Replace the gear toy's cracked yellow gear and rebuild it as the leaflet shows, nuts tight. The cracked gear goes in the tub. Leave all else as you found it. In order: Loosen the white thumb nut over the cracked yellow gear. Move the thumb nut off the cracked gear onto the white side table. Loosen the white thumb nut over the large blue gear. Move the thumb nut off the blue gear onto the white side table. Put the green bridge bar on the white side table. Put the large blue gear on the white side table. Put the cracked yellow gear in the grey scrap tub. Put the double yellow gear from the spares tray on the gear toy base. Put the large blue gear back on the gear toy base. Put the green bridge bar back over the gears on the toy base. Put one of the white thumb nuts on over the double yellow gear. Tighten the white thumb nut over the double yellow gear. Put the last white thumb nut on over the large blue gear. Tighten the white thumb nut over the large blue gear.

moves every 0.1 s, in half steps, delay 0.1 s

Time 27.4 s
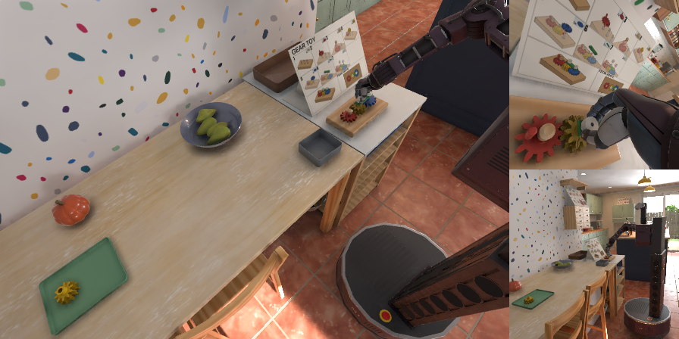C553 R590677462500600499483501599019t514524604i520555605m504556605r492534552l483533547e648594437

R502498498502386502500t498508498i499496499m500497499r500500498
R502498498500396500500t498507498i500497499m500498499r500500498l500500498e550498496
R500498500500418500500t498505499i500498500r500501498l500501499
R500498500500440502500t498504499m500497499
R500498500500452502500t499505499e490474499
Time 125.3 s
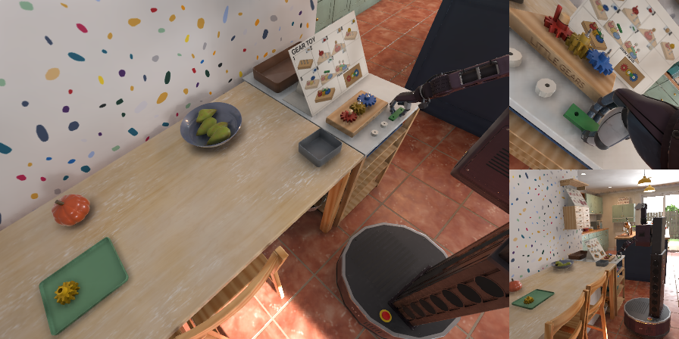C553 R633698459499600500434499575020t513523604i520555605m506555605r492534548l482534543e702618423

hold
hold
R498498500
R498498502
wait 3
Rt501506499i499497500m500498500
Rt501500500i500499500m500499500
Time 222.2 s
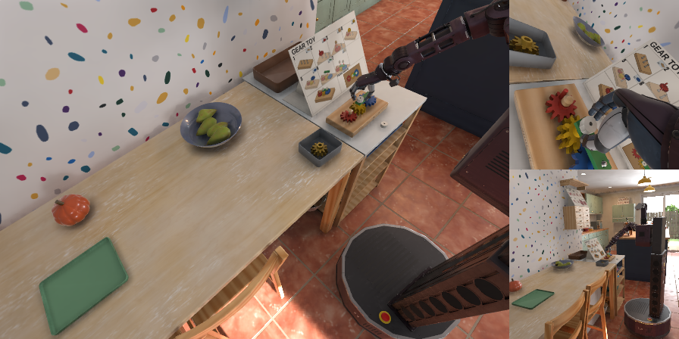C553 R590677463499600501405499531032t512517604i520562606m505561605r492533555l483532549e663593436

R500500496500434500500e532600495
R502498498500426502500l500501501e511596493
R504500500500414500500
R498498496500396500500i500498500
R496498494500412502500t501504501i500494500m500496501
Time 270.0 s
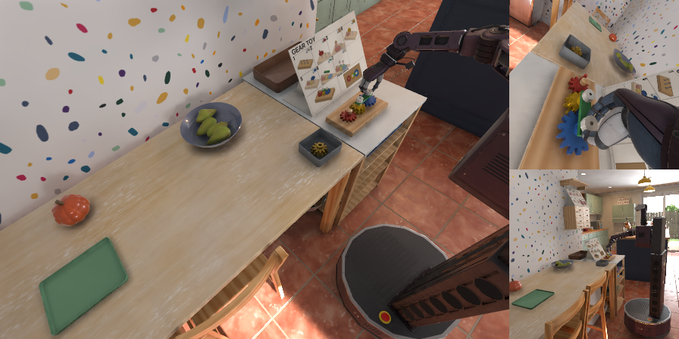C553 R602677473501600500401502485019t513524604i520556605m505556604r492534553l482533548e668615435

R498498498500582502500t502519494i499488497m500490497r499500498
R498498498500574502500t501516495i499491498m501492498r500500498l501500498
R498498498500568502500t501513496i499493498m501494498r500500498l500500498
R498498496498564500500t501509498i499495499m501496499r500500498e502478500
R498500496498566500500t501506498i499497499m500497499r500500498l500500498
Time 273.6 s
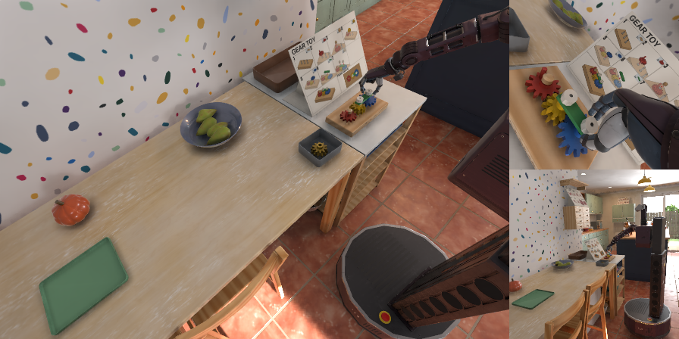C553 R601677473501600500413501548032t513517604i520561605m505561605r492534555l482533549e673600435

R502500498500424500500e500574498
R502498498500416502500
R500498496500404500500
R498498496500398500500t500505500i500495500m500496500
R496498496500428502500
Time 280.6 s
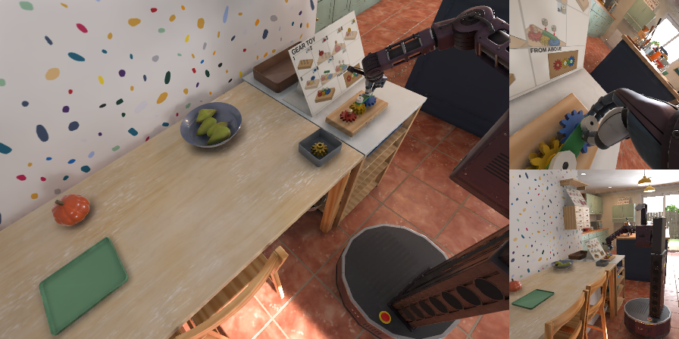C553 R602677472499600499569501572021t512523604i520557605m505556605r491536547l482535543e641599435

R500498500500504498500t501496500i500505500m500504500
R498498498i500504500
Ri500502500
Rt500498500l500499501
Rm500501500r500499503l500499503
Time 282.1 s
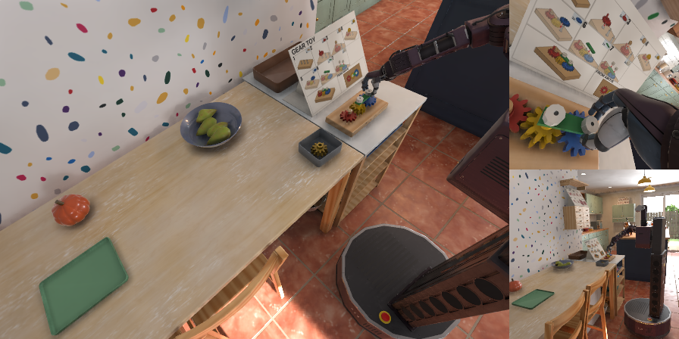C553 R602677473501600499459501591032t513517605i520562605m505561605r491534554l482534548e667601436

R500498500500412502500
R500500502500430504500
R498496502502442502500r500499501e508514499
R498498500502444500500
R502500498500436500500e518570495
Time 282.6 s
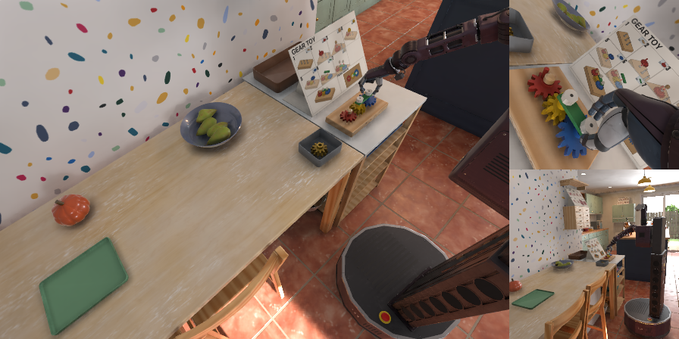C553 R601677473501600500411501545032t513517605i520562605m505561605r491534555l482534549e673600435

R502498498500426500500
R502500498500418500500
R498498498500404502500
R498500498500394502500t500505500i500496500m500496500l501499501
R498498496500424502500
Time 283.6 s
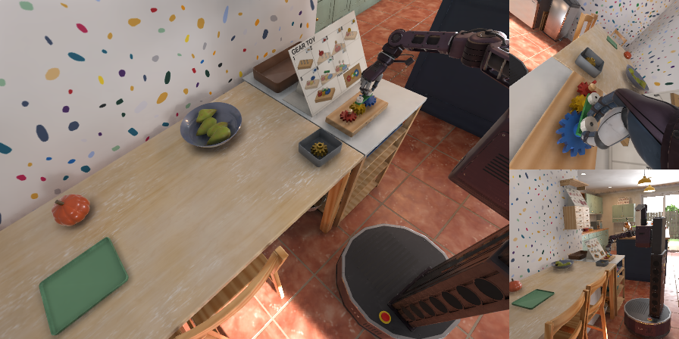C553 R602677473500600500410500455021t513523604i520557605m505557605r491534555l482533549e660618436

R500498498500598502500t501518494i499492498m499492497r500500498l501500498e588464491
R498496496500590504500t501516495r500500498l501500498
R498498498500580502500t501515495m500493498r500500498e528446500
R498498498500572500500t502514496i499493498m500494498r500500498l500500498
R498496496500566502500t502513497i499495499m500495499r500500498l500500498
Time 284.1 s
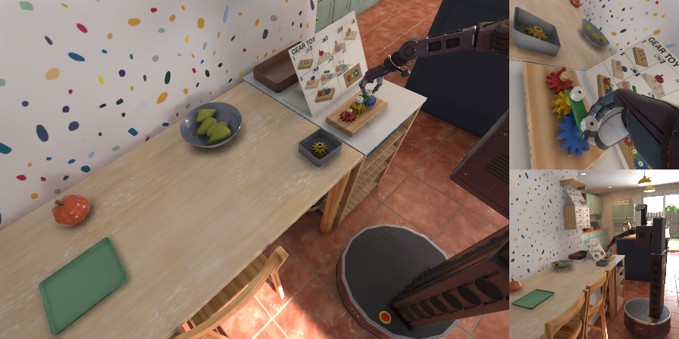C553 R602677473501600500404501529019t512524604i520556605m505555604r492533552l483533546e675608435

R498498496498562502500t502512497m500496499r500500498e504484500
R498498496498564500500t502511497i499496499r500500498l500501498
R498498498500582500500t503509498m500496499r500501498
R498498498502602500500t503507498i499497499m500497499
R498498500502616500500l500501499
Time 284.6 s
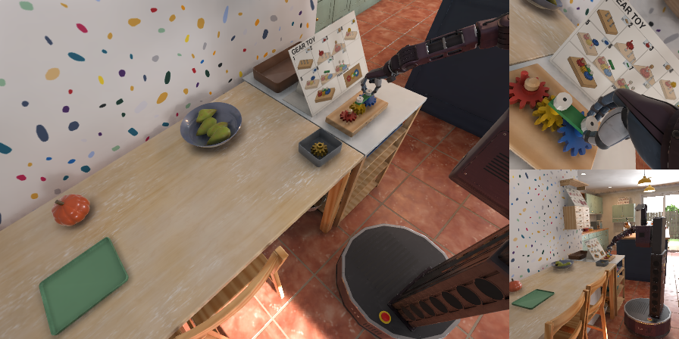C553 R602677472501600499439501579020t511524604i520556605m505556605r492534549l482534544e674604435

R498498500500620500500t503506499r500501499
R498500498500620500500t503508498e412504509
R498500498500620498500t503511498m500496499e388474507
R498500498500622496500t503511497i499496499r500501499e369454497
R500498498500616496500t502509498
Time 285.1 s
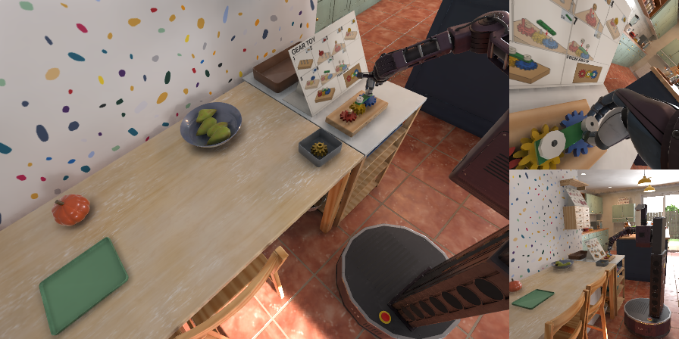C553 R602677473499600499535501594020t512523604i520556605m505556605r492535548l482535543e657605437

R500496498500582498500t501503500i500499500m500499500e404466484
R500498498500538500500t500499500i500501500m500501500r500499501e449478488
R500498498500512500500t501497500i500503500m500503500
R500498498500498498500t501496500i500505500m500504500e488492497
R500498498500460498500i500503500e516480503
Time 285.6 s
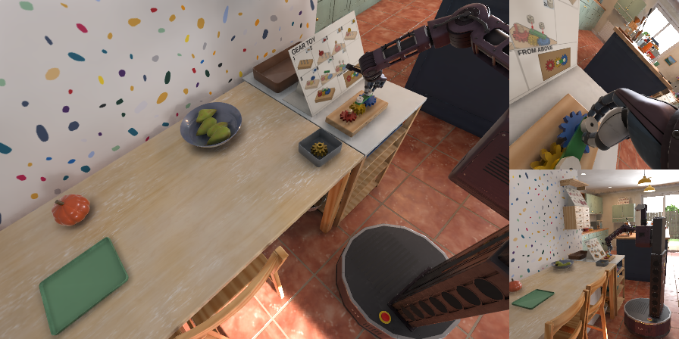C553 R602677473499600500573500568025t511520604i520558605m505558605r492535548l482535543e638598434

R500498496500416498500i500501500e557474509
R502498494498390500500t500498500m500501500r500500503l500498502e602496516
R502500494498382500500t501499500i500501500m500501500r500499503l500498505e628528514
R500500498500382502500t501499500e631550505
R500498500502382502500r500500504l500500502
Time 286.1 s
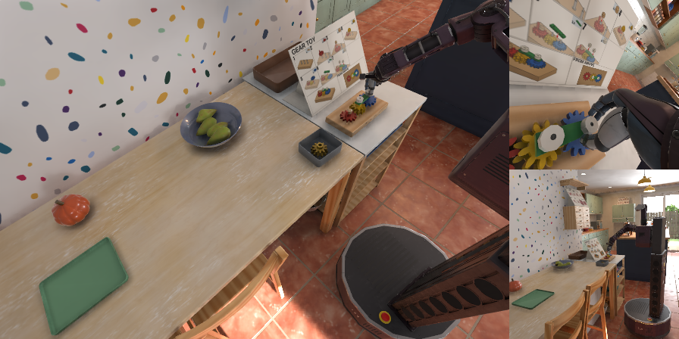C553 R602677472501600499504501600031t512518605i520560605m505561605r492534550l482533546e654597436

R500496498502384502500i500501501l501500501
R500496496500388500500l501500501e559502491
R500500498500406500500r500500502
R500500502500426502500l500500502
R500498502500440502500e502500500
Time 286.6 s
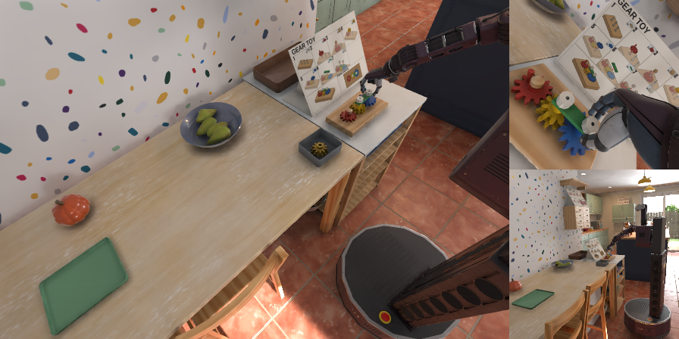C553 R602677472501600500423501564032t513517605i520562606m505561605r492534554l482533548e673600435

R498496502500446502500e516534499
R498498500500440500500
R502500498500428500500e508572495
R500498496500420500500
R500500496500408502500
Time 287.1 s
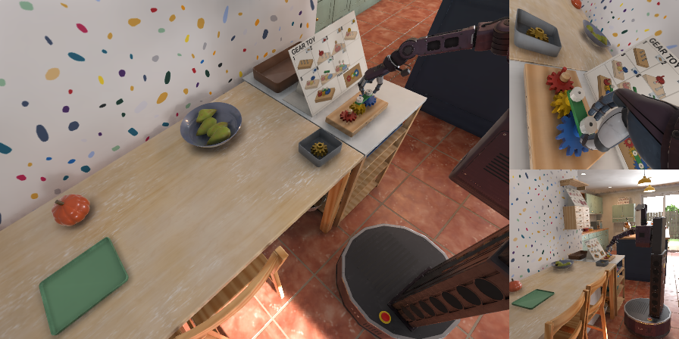C553 R602677473501600500401501514032t513517605i520562606m505561605r492534555l482533550e674608435

R498498498500394502500t500501500i500497500m500499500
R498500496500414502500t500505500i500494500m500495500
R498498496500454500500
R500498496502486498500t500501500i500498500m500499500
Rt501508498i499496499m500498499
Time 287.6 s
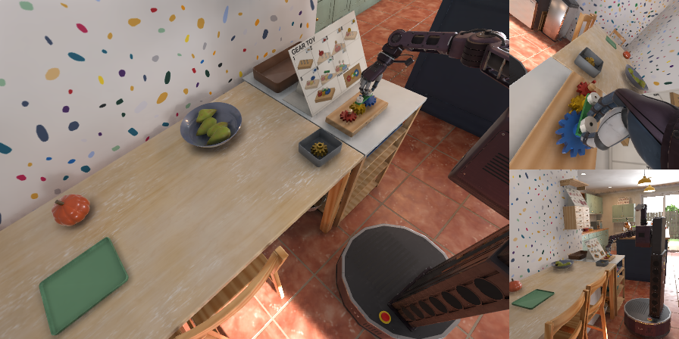C553 R601677473500600499412500453024t513520605i520557606m505557605r492534555l482533550e660618435

R500498498502528500500t501515496i499493498m500495498r500500497l500500498
R500500500502572498500t502517495i499492497m500493497l501500498e574476498
R502498498500594500500t501517495i499490497m500493498
R500498496500592502500r500500498l501500498
R498498498500584502500t502515496r499500498e536446497
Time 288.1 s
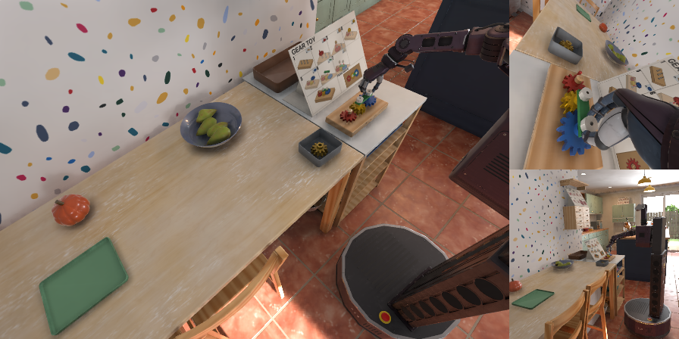C553 R602677473501600500400501498020t512523604i520556605m505556604r492534552l483533548e670614435

R498498498500574502500i499491498m500494498r499500498l500500498
R500498496500566502500t503513496i499492498m500496498r500500498l500500498
R500498494500562500500t502511497i499494498m500497499r500500498e504476500
R498498494498560500500t502508499i499495499m500498500r500501498l500501498e510510499
R498500496498576500500t503507499
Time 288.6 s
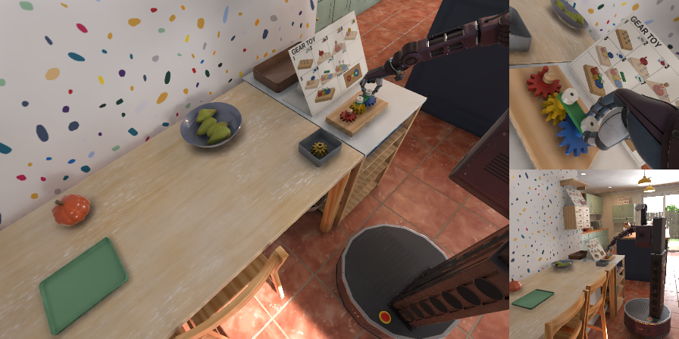C553 R602677473501600500417501556020t511523604i520555605m505556605r492534549l482533545e674602435

R500498498500596500500i499496499r500501499
R498498500502612500500t504506499r500501499l500501499
R498500500502620500500t503504499i499497499m500498499r500501500l500501500
R498500498500620500500t503503499r500501501l500500501e415506511
R500500498500622498500r500500502l500500502e392478507
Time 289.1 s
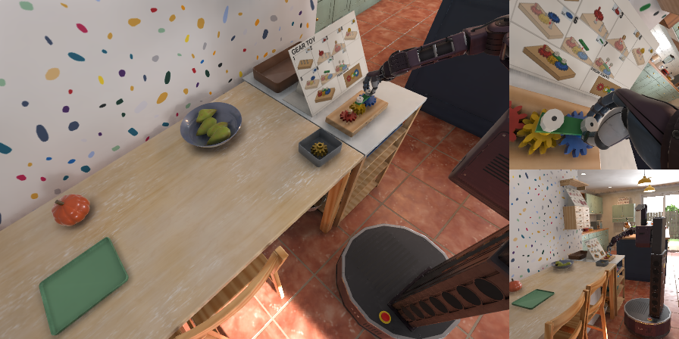C553 R601677473499600499489501599021t512522604i520555605m506556605r492535548l482535543e669608436

R500500498500620496500t502504499l500499502
R500500496500620496500t502508498i499496499m499497499
R500498496500592498500t501504500i500498500m500498500l500500499e390454483
R500494498502550498500t500499500i500501500m500501500r500500499e435468485
R500496498500518500500t500497500i500503500m501502500e473484492
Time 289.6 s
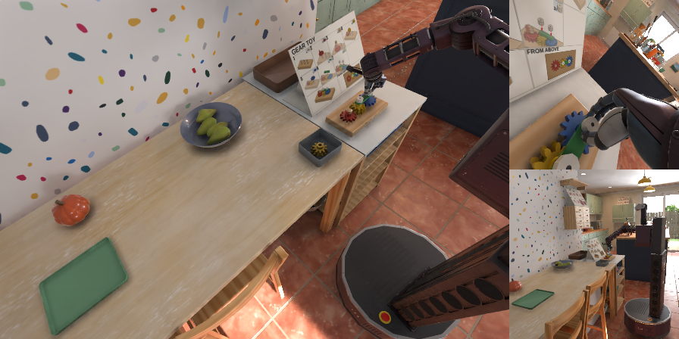C553 R601677473500600500571500571021t513522604i520555605m505557605r492535550l482534545e641600435

Rt500495500i500505500m500504500
R500498496e490490497
R500500496500502498500t500498500i500503500r500500501l500500501e490496497
Ri500502500l501499503
R500498496m500501500r500500502l500500503
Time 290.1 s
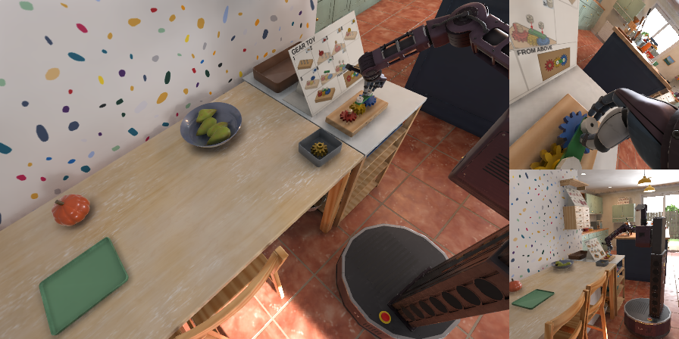C553 R601677473500600500574500567031t513517604i520560605m505561605r492535549l482534545e637597434

Rl500500503
R500498496500490500500r500500502l500500502
R500498498500450500500
R500500498500408500500r500500502l500500501e569480512
R502500496498386500500l500500501e608506517
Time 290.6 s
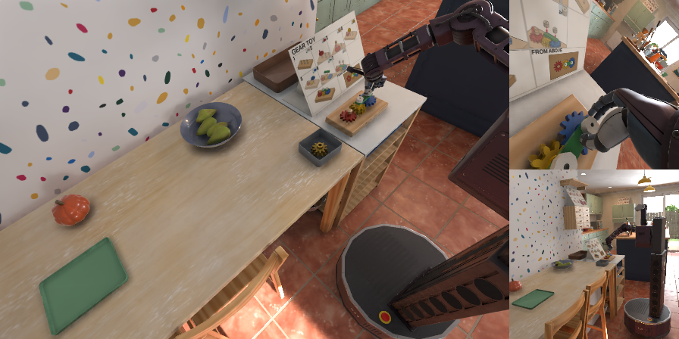C553 R601677473500600500558500582031t513517604i520561605m505562605r492535552l482533548e639596434

R500500496498382500500r500500502e630538513
R500498498500382502500e629548504
R500498500502382502500
R500496498502386502500r500499502l501499501
R500498498500392502500e550498492
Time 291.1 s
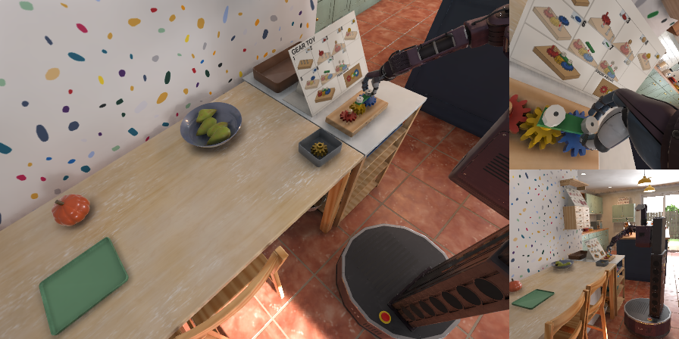C553 R601677473501600499460501592031t513517604i520561605m505562605r492535554l482533549e667601436

R502498498500410502500r500499501
R500496502500430502500
R498496502502442502500e504506500
R498498500502444502500e518542499
R500500500500436500500e520572494
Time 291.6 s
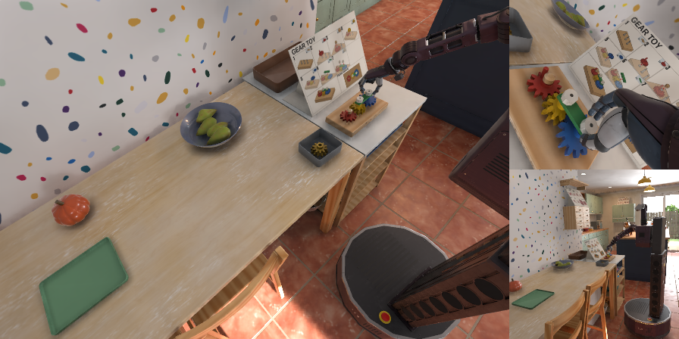C553 R601677473501600500411501546031t513517604i520561605m505562605r492534556l482532550e672599435

R502498500500426500500
R500498498500418500500
R498500496500406500500
R498500496500396500500t500503500i500497500m500497500
R498498496500420502500t500505500i500495500m500495500
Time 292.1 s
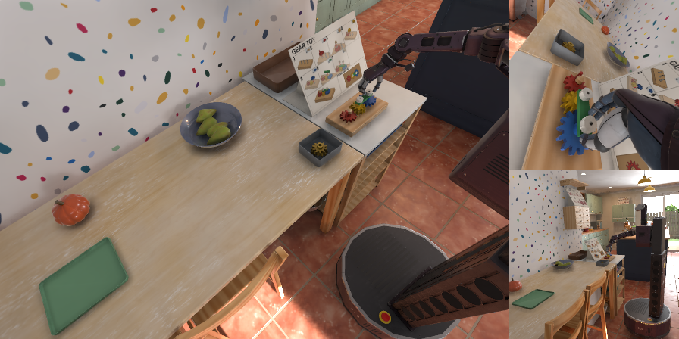C553 R602677473501600500403501478031t513517604i520561605m505562605r492534556l482532550e670614435

R498498494500460502500i500495500
Rt500501500i500499500m500499500
R502498496502500498500t500511498i499496499m500496499r500500499l500501499
R500500500502536498500t501516496i499494498m500494498r500500497l500500498e540486499
R500500500502580498500
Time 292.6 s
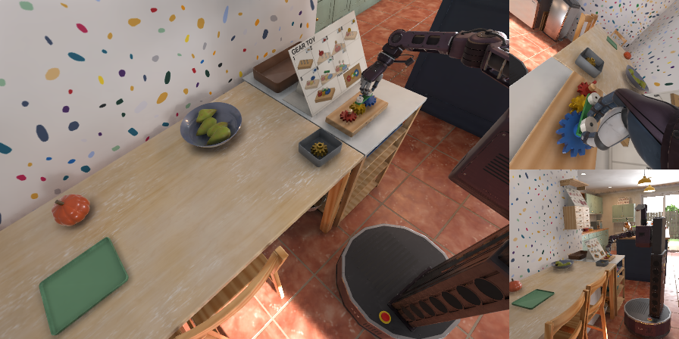C553 R602677473500600500411500455022t512522604i520556605m505556605r492534555l482533550e660618435

R500498498500598500500i499492498m499494498l501500498
R500498498500590502500t501514496r500500498l501500498e556456495
R498498498500580502500t502514496i499491498r500500498
R498498498500574502500i499492498r500500498l500500498
R498498496500566502500t502512497i499493499m500496499r500500498l500500498
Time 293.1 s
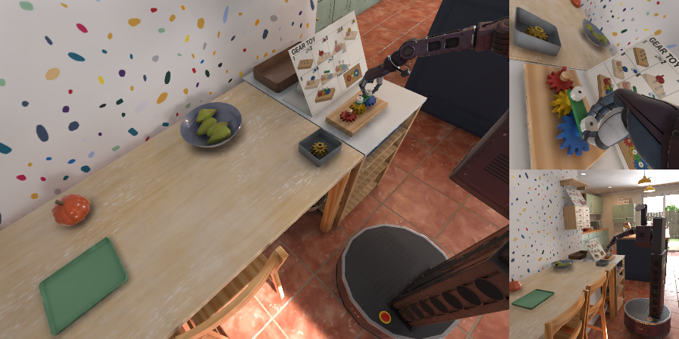C553 R602677473501600500404501528020t512523604i520556605m505555604r492534551l483533547e674608435

R498498496498560502500t502510497i499495499m500497499r500500498e504482500
R498500496498562500500t502509498m500498499r499500498l500500498
R498500498500580500500t502506498i500497499
R498498498502600500500t502505499m501499499r499501499l500501499
R498498498502614500500e460534507
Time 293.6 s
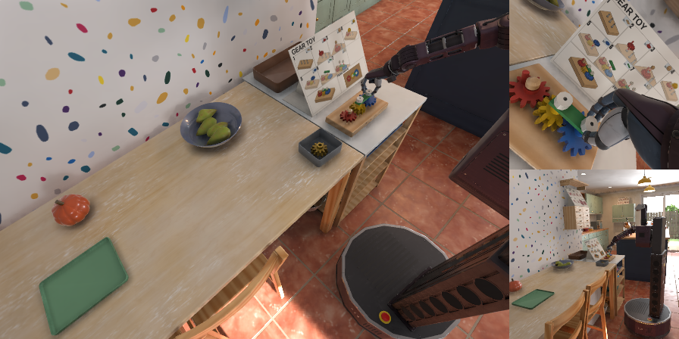C553 R602677473501600499437501578021t511523604i520556605m505556605r492533549l482533544e674604435

R498498500500620500500t503508499i499495499m500497500r500502500l500501500
R498500498500622500500t504511498i499494499m500495499l500501500e410504509
R498500498500622498500i499495499r500501499l500501499
R498500498500622496500t504509498i499496499m500497499r500501499
R500502496500618498500t503507498i499498499m500499499
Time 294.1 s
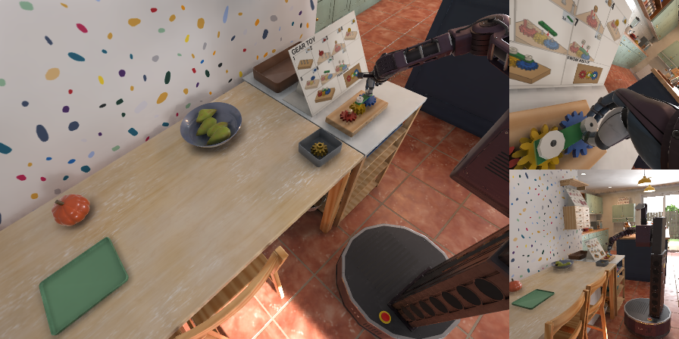C553 R602677473499600499534501594020t511522604i520555605m505555605r492535548l482535543e658608437

R498498498502584498500t501502500i500498500m500499500e392442481
R498496498500542498500t500499500i501500500m500501500r500499501l500500501
Rt500497500i500502500m500502500e475486494
R500498498498504500500t501495500i500504500m500504500
Rt502495500i500506500m500505500r500500502l500500501
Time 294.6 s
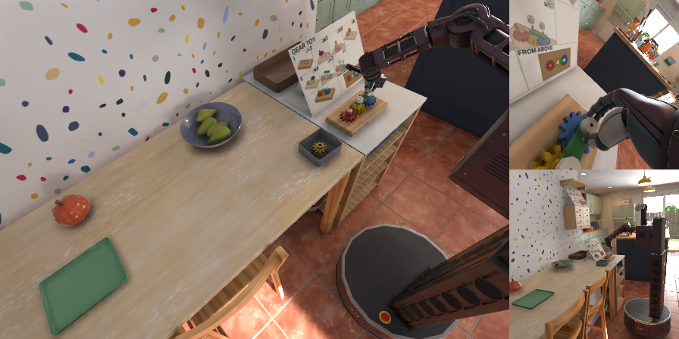C553 R602677473500600500573500568025t510520604i520557605m505557605r492535548l481535544e638598434

Rt502497500i500504500l501498504
Rt501499500r500499505
Rl500499502
Rt500501500r500499504l500500501
R500498498500484500500l500500501
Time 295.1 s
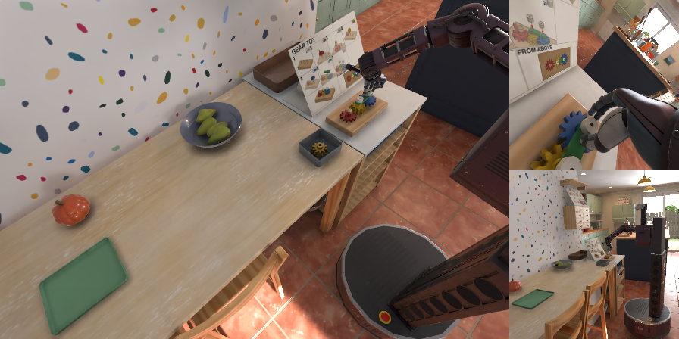C553 R601677473500600500574501567033t512516604i520562605m505562605r492534553l482533547e637598434

R500498498500442500500
R502500498500402498500r500500501l500500501
R500500496500384500500l500500501e603502514
R500500494500382500500l500500501e627532510
R500498498500382502500e621536502
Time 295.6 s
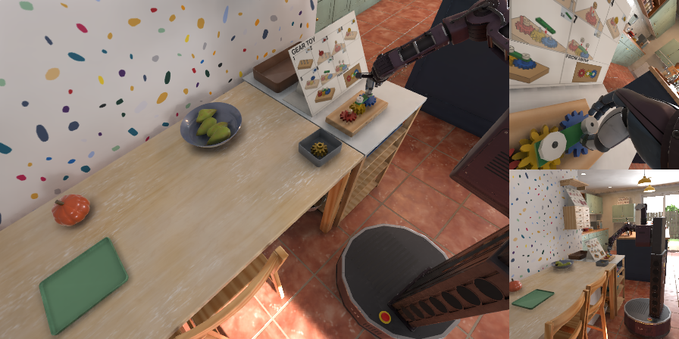C553 R601677473501600499517501599032t512517604i520562605m505562605r492534555l482533549e650595436

R500496500502382502500l501500501e604524494
R500498498500386502500
R502498496500394502500
R500498500500416502500
R500496502502438502500e498484500
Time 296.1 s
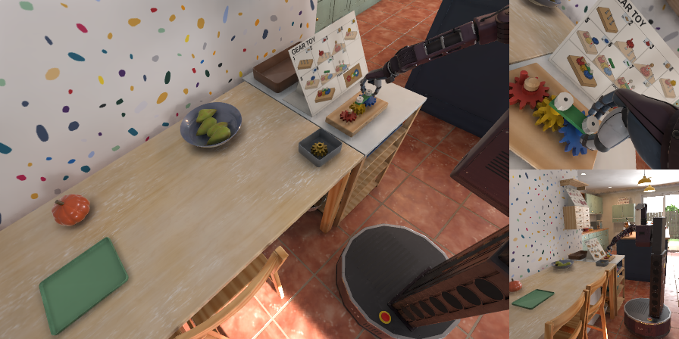C553 R602677472501600499428501569032t512517604i520562605m505562605r492534556l482533550e671599435

R498496502502448502500e504506500
R498496500500450502500e522542498
R500498500500442500500
R502498498500430500500e512582495
R500500498500422500500
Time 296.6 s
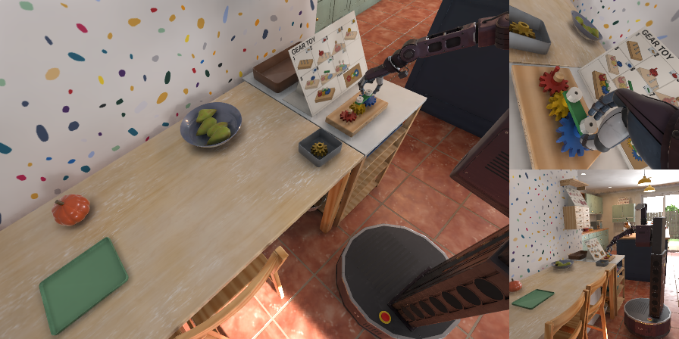C553 R602677473501600500404501527032t512517604i520562605m505562605r492534556l482533550e674604435

R500500498500408500500
R498500498500394500500t500501500i500499500m500499500
R498498496500412502500t500505500i500495500m500496500
R498498494500452502500
Rt500505500i500495500m500496500
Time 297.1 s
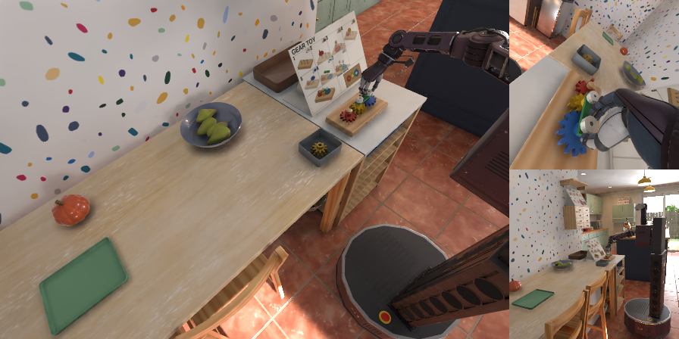C553 R601677473500600499411499455027t513520604i520559605m505560605r492534556l482533550e661617435

Rt500499500i500496500m500496500
R500498498502498500500t501503500i500498500m500499500
Rt501512497i499495498m500496498r500500498l500500498
Rt502520494i499491497m499493497
Rt502521493i498490497m499492497r500500497
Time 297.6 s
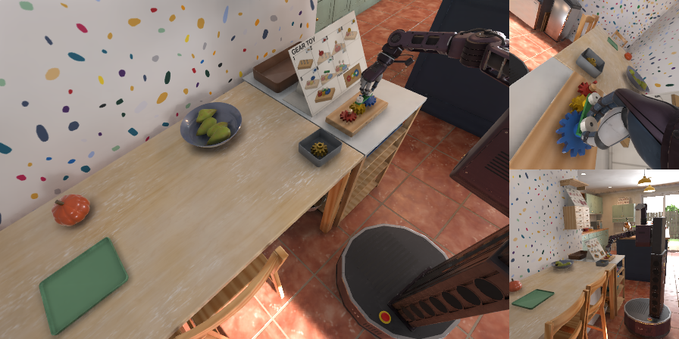C553 R602677473500600500412500452021t513522604i520555605m505556604r492534555l482533549e659617435

Rt502521493i498488497m500490497l501500498
R498498498500508498500r500500498e506490500
R498498498500534498500m500491497r500500498l501500498
R500498498500562500500t501517495i499491497m500494498r500500498l500500498
R500498498500576500500t501513496i499494498m500496498r500500498
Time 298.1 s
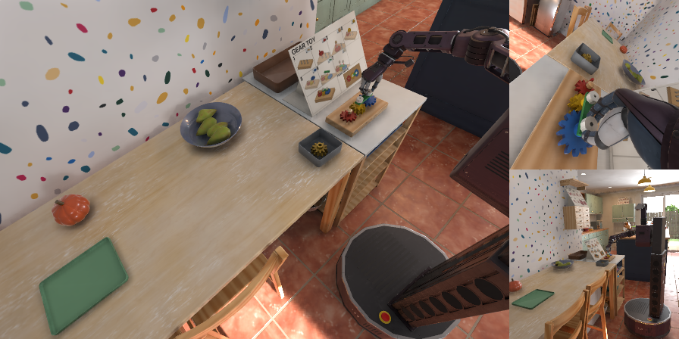C553 R601677473501600500406501465019t512523604i520555605m505555604r492533551l483533546e661616435

R500498500500580500500t501511497i499495498m500497499r500500498l500500498e564468493
R500498500502580500500i499494498r500500498
R500498498502578502500t501512497i499493498m500495499r500501498l500501499
R498498498500574502500t501516496i498491498m500493498l500501499
R498498496498566502500t501517495
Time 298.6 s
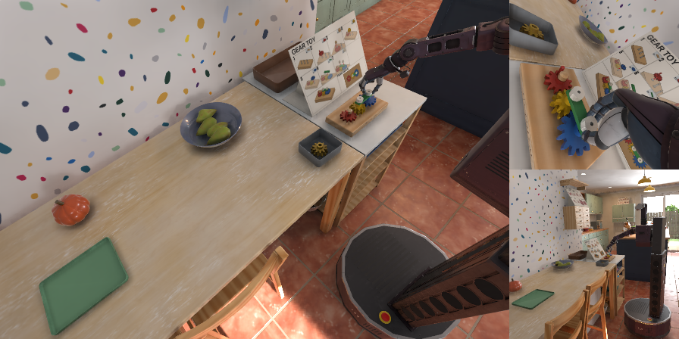C553 R602677473501600501405501532020t512523604i521555605m506556605r492534549l482534544e675608435

R498498498498560502500i498490497m499492497r499501499l500501499
R498498498500554500500t503516495i499491497m499493497
R500498498500550500500t503512497i499493498m500495498
R500498500502548500500t503509498i499495499m500497499r500501499
R500498500502548500500
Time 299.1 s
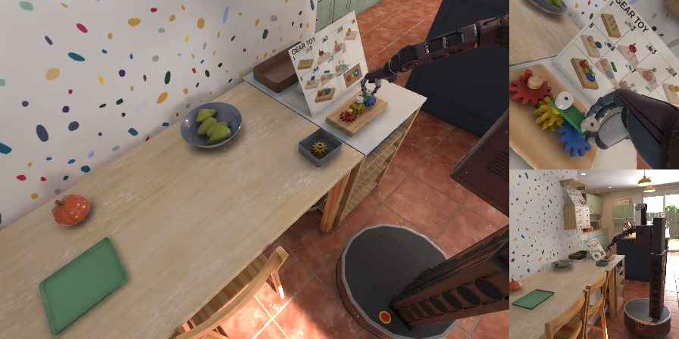C553 R602677473500600499431501572019t511523604i521555605m505555605r491535547l482535543e674603435

R498498498500548500500t503509498
R498498498500546500500t503508498
R500498500500546500500
R500498498500546500500i498496499m500497499r500500501l500500501
R500498498500546500500t504509498
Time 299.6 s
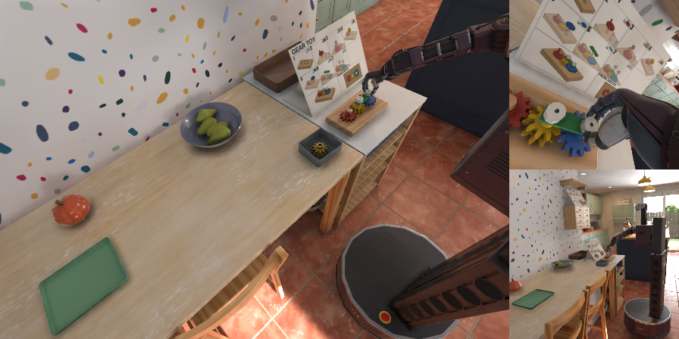C553 R601677473500600500465500594020t511522604i521554605m505555605r492536547l482535543e671606435

R500498498500540500500t504510498i498495499
R500498498500488500500t505511497i499494498m500496499r500501499
Rm500497499l500500499
hold
hold
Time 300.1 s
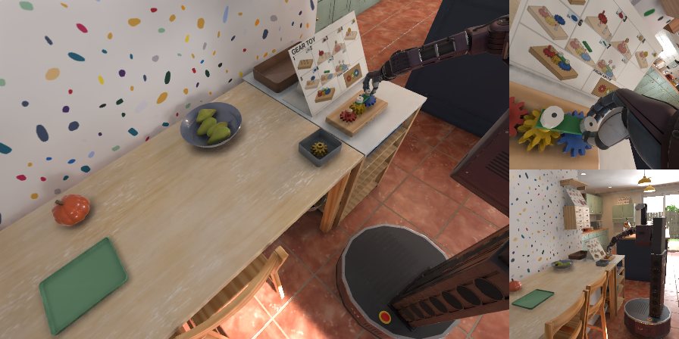C553 R602677473500600499472501596020t512522604i520555605m505555605r492536547l481535543e670608436

hold
R498498496502516500500
R498498496502532500500t504512497i498492498m500497499
R498498496502540500500e468498505
R498498498500540500500t505513497m500496499
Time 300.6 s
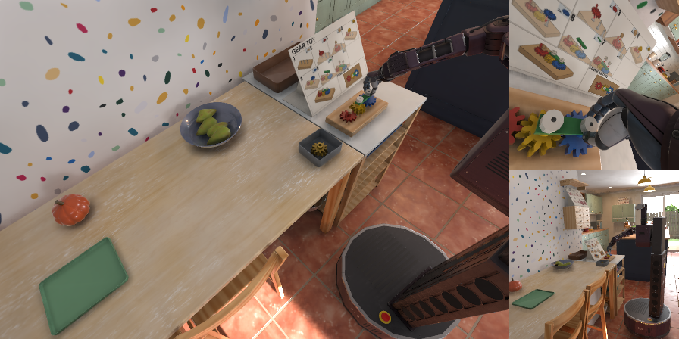C553 R602677473500600500485500599020t510523604i520555605m505555605r492536547l481535543e668608436

R498498498500540500500t507515496m500495498
R500498498500498500500i499492498m500494498
Rt509515496
hold
hold
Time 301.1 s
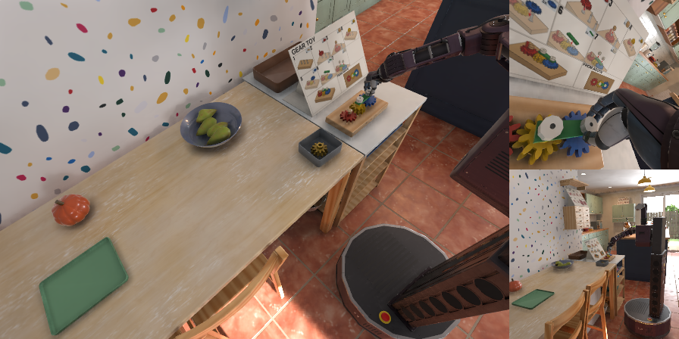C553 R602677473500600500494500600020t511523604i520555606m506555605r492536547l481535543e665608436

hold
Rt507514497m499496499
Rt503506499i499496499m500498499
R498498498500500500500t500499500i500501500m500501500
R498496498t500497500i500503500m500503500
R500478496t501496500i500505500m500504500
R500458496500498500500t501499500i500502500m500501500r500500501l500500501
R505438490500488500500t501495500i500506500m500505500r500499502l500499502
